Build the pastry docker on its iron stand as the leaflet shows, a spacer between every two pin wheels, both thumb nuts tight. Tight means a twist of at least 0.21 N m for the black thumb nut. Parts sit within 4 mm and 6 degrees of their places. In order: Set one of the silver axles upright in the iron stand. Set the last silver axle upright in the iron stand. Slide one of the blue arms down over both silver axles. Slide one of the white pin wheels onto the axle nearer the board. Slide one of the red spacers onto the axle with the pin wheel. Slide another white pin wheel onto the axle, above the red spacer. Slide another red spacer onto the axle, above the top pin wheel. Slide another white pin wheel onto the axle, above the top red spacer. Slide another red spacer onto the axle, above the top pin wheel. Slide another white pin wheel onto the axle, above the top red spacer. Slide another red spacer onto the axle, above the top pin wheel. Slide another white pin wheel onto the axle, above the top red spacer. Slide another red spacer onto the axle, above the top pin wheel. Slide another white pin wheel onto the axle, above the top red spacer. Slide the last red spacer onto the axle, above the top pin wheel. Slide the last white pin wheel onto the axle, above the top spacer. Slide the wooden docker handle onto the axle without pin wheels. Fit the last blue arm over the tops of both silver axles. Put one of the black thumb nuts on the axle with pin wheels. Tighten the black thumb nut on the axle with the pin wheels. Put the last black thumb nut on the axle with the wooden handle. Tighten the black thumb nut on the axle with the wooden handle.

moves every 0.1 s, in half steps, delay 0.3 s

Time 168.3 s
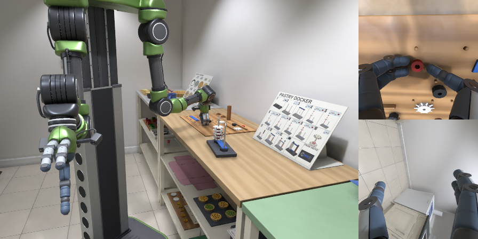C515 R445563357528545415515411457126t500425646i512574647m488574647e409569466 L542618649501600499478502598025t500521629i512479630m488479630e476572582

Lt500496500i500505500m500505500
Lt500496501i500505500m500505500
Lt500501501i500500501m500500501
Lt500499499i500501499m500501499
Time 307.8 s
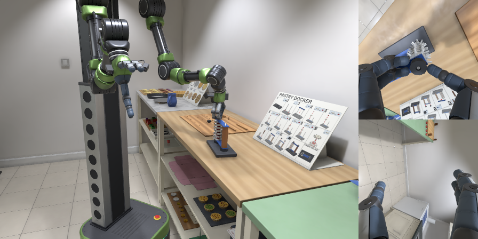C515 R470526418541545421521411460126t500425646i512574647m488574647e419532520 L552583559500600500542500591030t500524629i512477631m488478631e487526608

L498500501500508500500t500496501i500504500m500505500
L498500501500546500500i500505500
L498500501500592500500t500495500i500505500m500505500
L498500504500628500500t500500499i500502500m500505500
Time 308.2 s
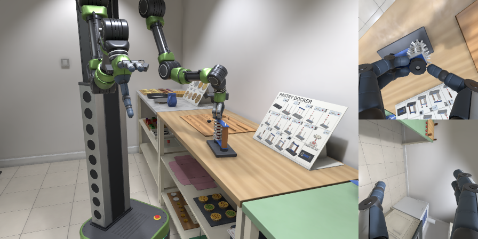C515 R470526418541545421521411460126t500425646i512574647m488574647e419532520 L552582559500600500541500591028t500523629i512478631m488479631e488526608

L496498505499644498500t500499499m500501499
L497498507499650498500t500496498i500503499m500502499
L499498506499652498500t500492496i500505497m500503498
L501498504499654498500t500490495i500507496m500505497
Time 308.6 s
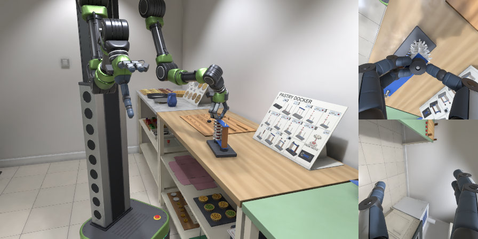C515 R470526418541545421521411460126t500425646i512574647m488574647e419532520 L552583559499600500588501547022t500522630i512481631m488483631e481530615

L501498502498646497500t500491496
L504496502496606495500
L504496502496562495500
L501496502m500506497
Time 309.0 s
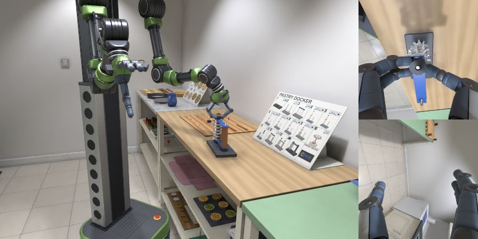C515 R470526418541545421521411460126t500425646i512574647m488574647e419532520 L552583559498600502595502468020t500519629i512481631m488483630e475533624

hold
L498496501497502500500t500493497i500506497m500505498
Lt500495498i500505498m500504498
hold
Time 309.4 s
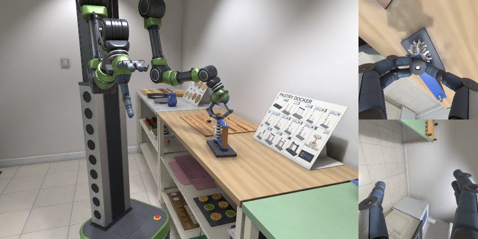C515 R470526418541545421521411460126t500425646i512574647m488574647e419532520 L552583559500600501588500452020t500519629i512481631m488483630e474533626

hold
L500498503500494500500t500497499i500503499m500503499
L500498503500484500500t500499500i500501500m500501500
L498498501500446500500t500501500i500499500m500499500
L497500502500406500500t500503500i500497500m500497500
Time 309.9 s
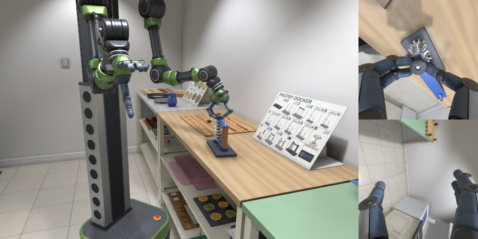C515 R470526418541545421521411460126t500425646i512574647m488574647e419532520 L552583559500600500588500452021t500520630i512481631m488483630e473534627

L498500501500374500500i500497500m500496500
L498500501500358500500
L503498500500352497500t500501500
L501496502502350499500
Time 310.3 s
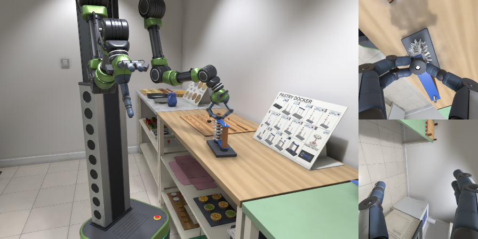C515 R470526418541545421521411460126t500425646i512574647m488574647e419532520 L552583560499600500599501489026t500523630i512478631m488480631e475533624

L501496502502350499500
L500496503502358499500t500500499
L500498503503396500500
L501498504503440500500
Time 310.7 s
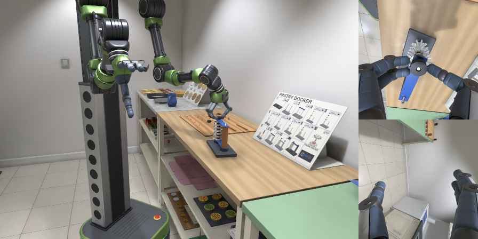C515 R470526418541545421521411460126t500425646i512574647m488574647e419532520 L552583559499600499583501556028t500524630i512477631m488479631e482529614

Lm500499500
hold
hold
hold
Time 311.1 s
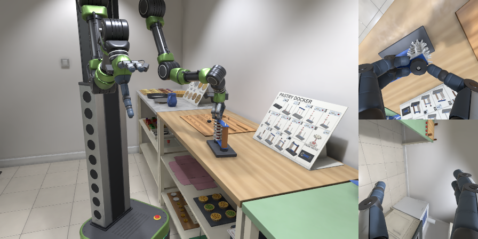C515 R470526418541545421521411460126t500425646i512574647m488574647e419532520 L552583559500600500542500591028t500524629i512477631m488479631e487526608

L498498501500546500500t500496501i500506500m500505500
L498498501500592500500
L497500502500632500500t500495500i500506499m500505499
L498498504500646500500t500500499i500506499m500501499
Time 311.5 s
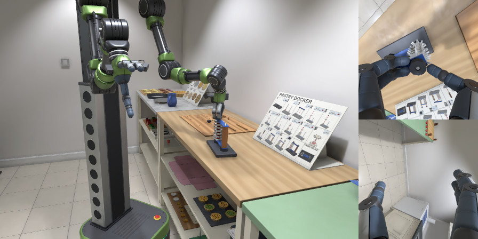C515 R470526418541545421521411460126t500425646i512574647m488574647e419532520 L552583559500600500543500590027t500523629i512478631m488479631e487526608

L498498504499652498500t500497498i500502499m500502499
L499498506499652498500t500493496i500504498m500505498
L501498504498652497500t500490495i500505497m500506497
L502498503498646497500
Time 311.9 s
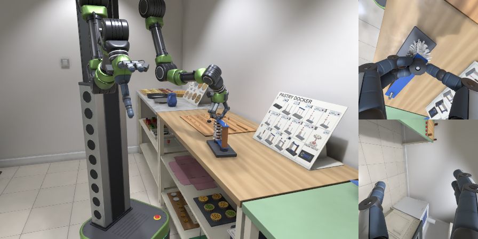C515 R470526418541545421521411460126t500425646i512574647m488574647e419532520 L552583559499600500588501547022t500521630i512483631m488482631e479531617

L501496502496606495500i500506497m500507497
L503496500496562495500
hold
L501496502t500495498i500504498m500505498
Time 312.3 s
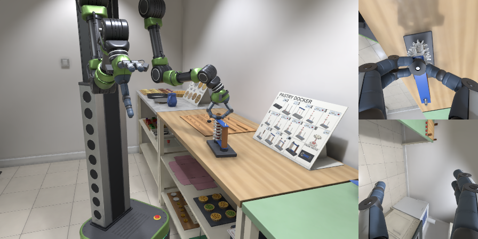C515 R470526418541545421521411460126t500425646i512574647m488574647e419532520 L552583559499600501592502462020t500520629i512483631m488481630e474533626

hold
hold
Lt500494497
L498496501498498501500t500497499i500502499m500503499
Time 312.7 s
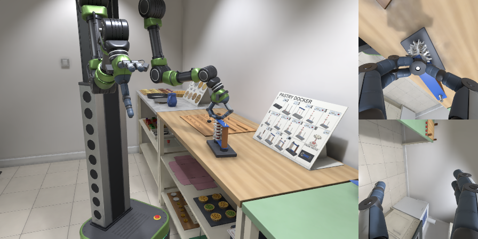C515 R470526418541545421521411460126t500425646i512574647m488574647e419532520 L552583559500600500588500452021t500520629i512483631m488481630e473533627

L498498501498492501500t500500499i500501500m500501500
L497498502500466500500t500502500i500498500m500498500
L497498502500426500500t500503500i500497500m500497500
L497498502500388500500t500503500i500497500m500496500
L498498501500364500500
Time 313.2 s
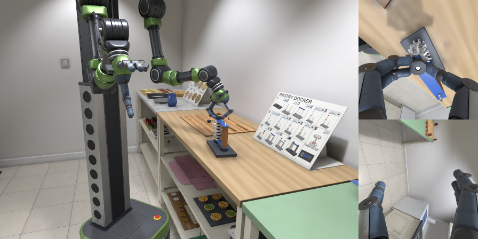C515 R470526418541545421521411460126t500425646i512574647m488574647e419532520 L552583559500600500589500454022t500521630i512483631m488481631e474533626

L501500502502354499500m500499500
L503498500502352499500
L501498502502350499500
L501498502502350499500t500499500i500498500
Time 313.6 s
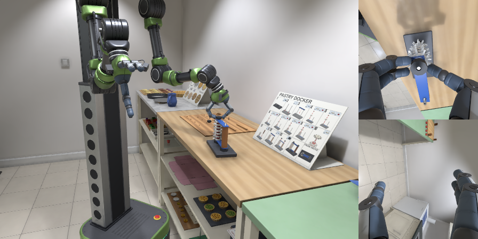C515 R470526418541545421521411460126t500425646i512574647m488574647e419532520 L552583559499600499600501509029t500525630i512480631m488477631e477532620

L501496504503374498500i500498499
L501496504503418500500
hold
L498498504501486502500
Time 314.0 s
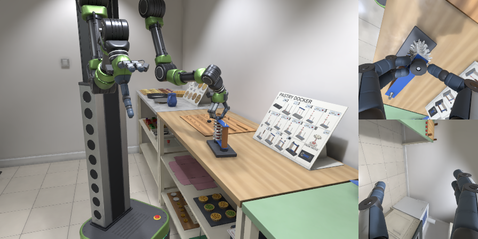C515 R470526418541545421521411460126t500425646i512574647m488574647e419532520 L552583559500600499555501583029t500524630i512478631m488477631e485527610

hold
hold
hold
hold
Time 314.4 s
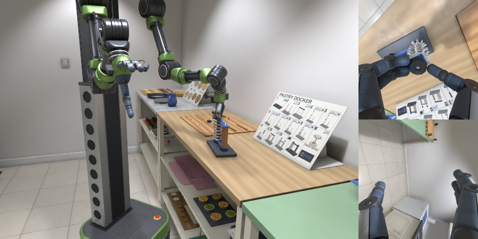C515 R470526418541545421521411460126t500425646i512574647m488574647e419532520 L552583559500600500540500592029t500524629i512478630m488477631e488526608

hold
L500500503
hold
L500500503
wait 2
L500500503500546500500t500495500i500505500m500505500
L498500501500592500500
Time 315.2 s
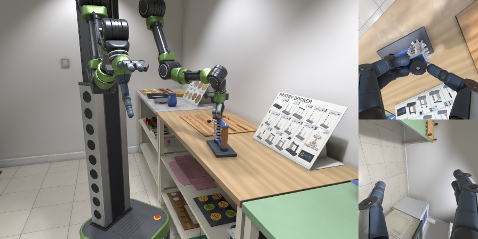C515 R470526418541545421521411460126t500425646i512574647m488574647e419532520 L552583559500600500540500592029t500524629i512478630m488477631e488526608

L498500504500632500500t500495500i500505500m500505500
L498498504500646500500t500501500i500502500m500500499
L498498504499652498500t500497498i500502499m500502498
L500498503499654498500t500493496i500504498m500505498
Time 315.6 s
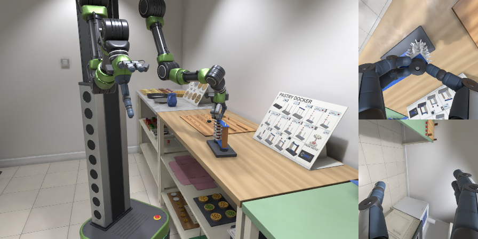C515 R470526418541545421521411460126t500425646i512574647m488574647e419532520 L552583559499600500570501571022t500520630i512481631m488481631e483528612

L500498503498654497500t500490495i500505497m500507497
L501498502498646497500
L502498503496606495500t500492496i500506497
Li500507497m500505498
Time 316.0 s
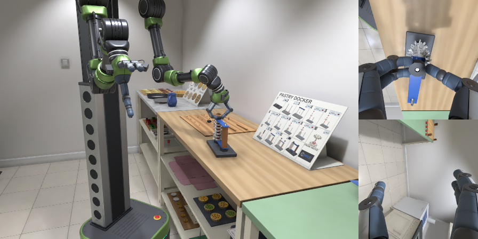C515 R470526418541545421521411460126t500425646i512574647m488574647e419532520 L552583559498600501600502497021t500519629i512481631m488482630e476532622

hold
L500498503500496500500
hold
hold
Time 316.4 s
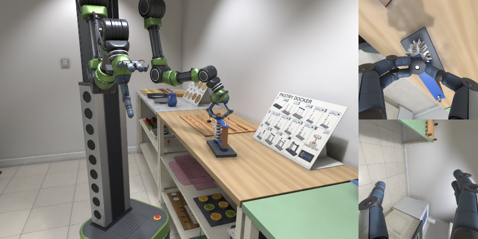C515 R470526418541545421521411460126t500425646i512574647m488574647e419532520 L552583559500600500588500453020t500519628i512480631m488483630e473533626

hold
hold
L498498504500496500500t500495497i500506497m500504498
L498496504499486498500t500498499i500502499m500501499
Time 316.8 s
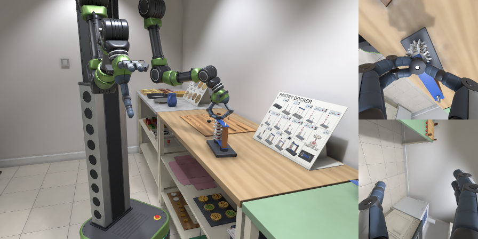C515 R470526418541545421521411460126t500425646i512574647m488574647e419532520 L552583559500600501590501457020t500519628i512481631m488482630e474533626

L496496505499452498500t500501500i500499500m500499500
L498498504499416498500t500502500i500498500m500498500
L497498502500386500500t500503500i500497500m500497500
L498498501500378500500m500497500
L500496500500406497500i500499500
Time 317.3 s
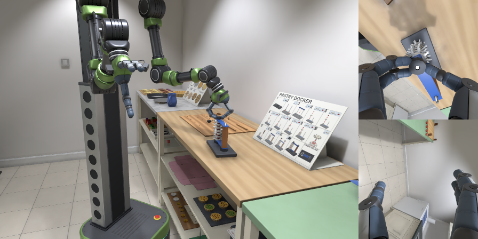C515 R470526418541545421521411460126t500425646i512574647m488574647e419532520 L552583559500600500597500476023t500521629i512479631m488481630e474533625

L501498502500444497500
L501498502
hold
hold
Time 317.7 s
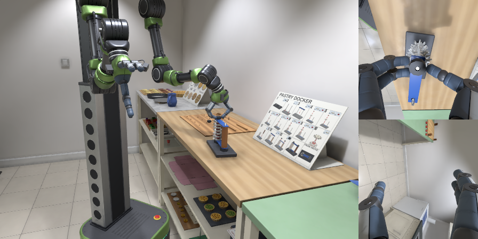C515 R470526418541545421521411460126t500425646i512574647m488574647e419532520 L552583559500600500596500527028t500523629i512477631m488479630e478532619

hold
L500498503500502500500t500496501i500505500m500505501
L498500501500504500500
L498500501500506500500t500496500i500505500m500505500
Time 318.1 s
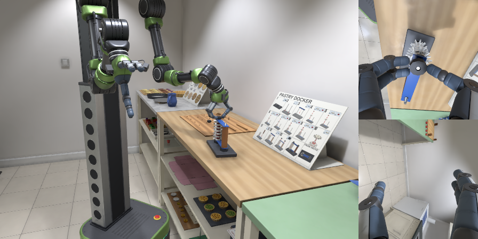C515 R470526418541545421521411460126t500425646i512574647m488574647e419532520 L552583559500600500595500533028t500523629i512477631m488479630e478531619

L498500501500508500500t500501500i500505500m500500499
L500500503500510500500i500505500
L500500503500514500500t500492496i500504498m500506497
L498500504498516501500t500485491i500507495m500511495
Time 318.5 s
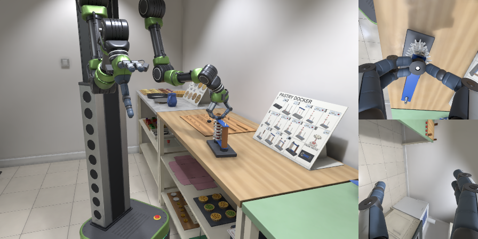C515 R470526418541545421521411460126t500425646i512574647m488574647e419532520 L552583559500600500595500531022t500521630i512482631m488481632e478531619

L500500503498518501500t500485492i500508495
L500498503500520500500t500487493
L500498503500520500500t500487493i500510495m500511495
L500498503499520498500t500485492i500511494m500513495
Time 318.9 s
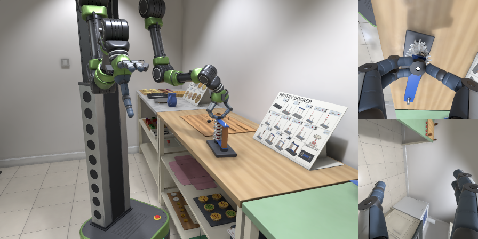C515 R470526418541545421521411460126t500425646i512574647m488574647e419532520 L552583559500600500597500523020t500519628i512483631m488482630e477532620

L500498503499520498500t500484491i500512493m500514494
L500498503499516498500t500483490i500513493m500515493
L498498501502514499500
hold
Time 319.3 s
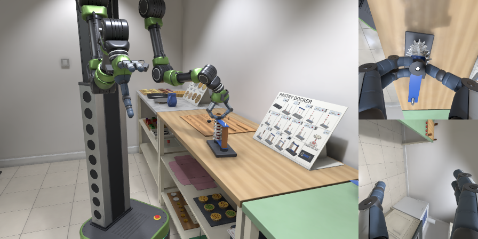C515 R470526418541545421521411460126t500425646i512574647m488574647e419532520 L552583559499600500599501514020t500519628i512483631m488481631e476532621

L498498501500508497500
L500498503499508498500
L500498503500498500500
hold
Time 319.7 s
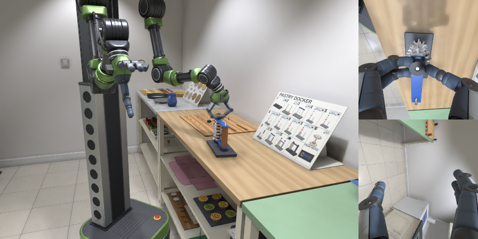C515 R470526418541545421521411460126t500425646i512574647m488574647e419532520 L552583559499600500600501508020t500519628i512483631m488481631e476532622

hold
hold
hold
Lt500492496i500507497m500508497
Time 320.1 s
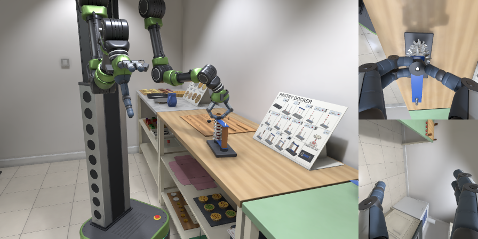C515 R470526418541545421521411460126t500425646i512574647m488574647e419532520 L552583559499600500600501508019t500519628i512483631m488481631e476532621

L498492501t500501500i500501500m500501500
L498472504t500501500i500499500m500499500
L499452508499498498500t500502500i500497500m500497500
L499446530500486500500t500503499i500496499m500496499
L498460556500472500500t500507500i500491500m500493500
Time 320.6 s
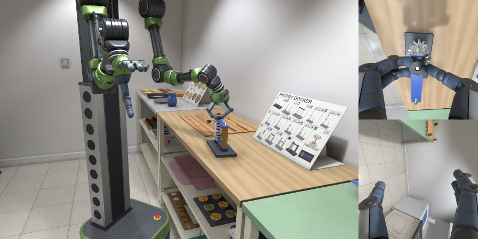C515 R470526418541545421521411460126t500425646i512574647m488574647e419532520 L552582559499600500600501509022t500521629i512482631m488481631e476532621

L499484574500460500500
L499504584500452500500t500504501i500495500
L499518587500450500500
L500524589503450500500
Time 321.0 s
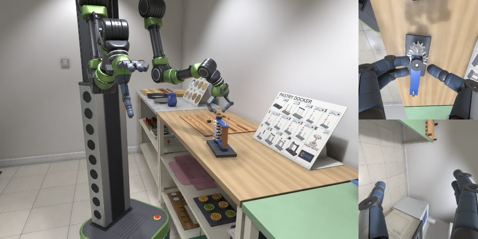C515 R470526418541545421521411460126t500425646i512574647m488574647e419532520 L552575567500600500597501523036t500527629i512474631m488474631e475533624

L498526590503450500500
L500526589503450500500
L498526590500450500500
L499524587500450500500
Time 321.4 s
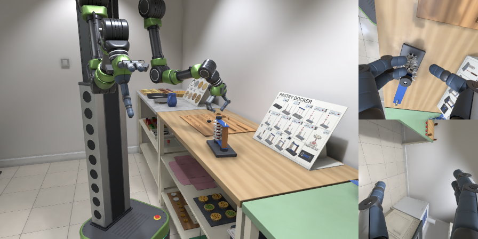C515 R470526418541545421521411460126t500425646i512574647m488574647e419532520 L552578579500600500589501545037t500528629i512473631m488473631e472534628

L499524587500450500500
L500524589502450499500
L500526589502450499500
L498526590502450499500
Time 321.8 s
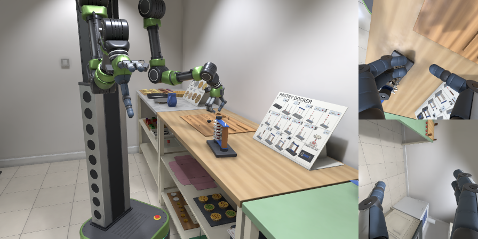C515 R470526418541545421521411460126t500425646i512574647m488574647e419532520 L552582593499600499574501568037t500528629i512473631m488473631e470534632

L497526588503450500500
L499524587503450500500
L499524587500450500500
L500524589500450500500
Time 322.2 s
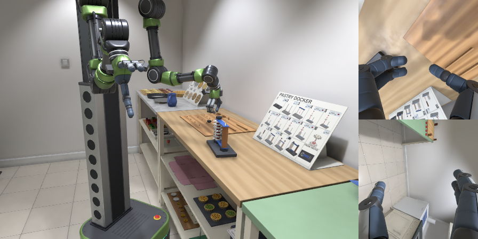C515 R470526418541545421521411460126t500425646i512574647m488574647e419532520 L552587608500600500549500587037t500528629i512473631m488473631e468535634

L500526589500450500500
L499526587502450499500
L499526587502450499500
L499524587502450499500
